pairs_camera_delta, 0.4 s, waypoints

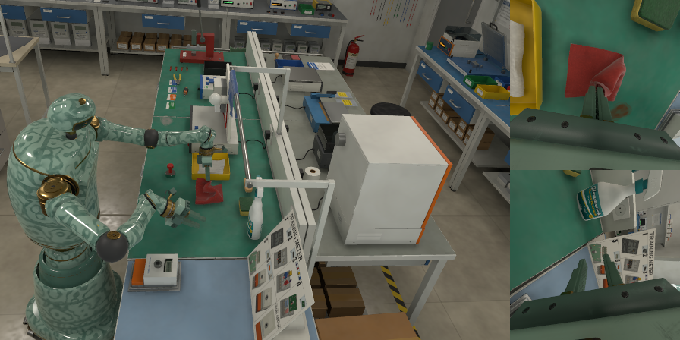R -213 200 1642, 81 41 42, 58 -69 -44, 30. L -222 39 2012, 0 94 33, 11 33 -94, 2. Base. Camera 2107, 9 -81 -58

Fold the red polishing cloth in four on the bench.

R: position x=+0 y=+0 z=+0 | L: position x=-2 y=+8 z=+31 rotation rx=-0.4 ry=+0.1 rz=+0.0 grip=-2 | base forward=+0 left=+0 turn_left=+0.0
